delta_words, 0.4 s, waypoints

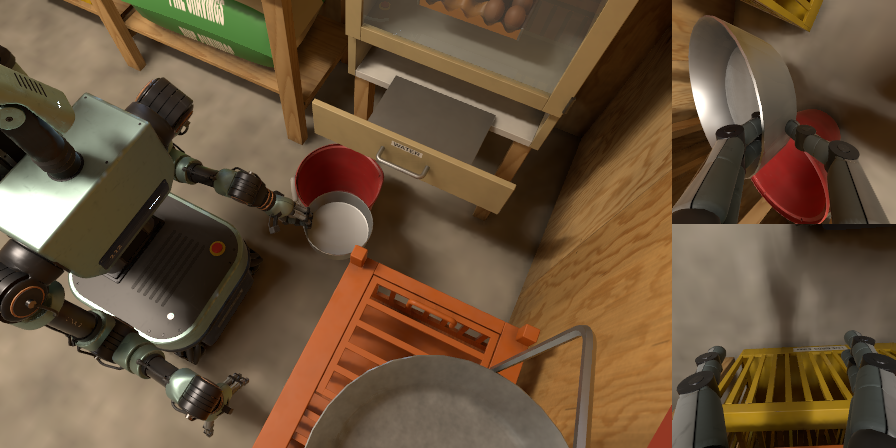R -305 1287 78, 0 100 0, 48 0 88, 126, tips 0 -75 146, 12 74 147, -12 74 147. L -112 1252 575, 61 79 -5, -79 61 7, 0, tips 0 9 144, 12 -7 147, -12 -8 146. Camera 1587, -2 91 41, 100 2 0

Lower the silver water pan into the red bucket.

R right 0 tipaway 0 L right 14 up 13 away 64 tipnear 1 ccw 25 tipleft 7t500485493i500523486m500520488
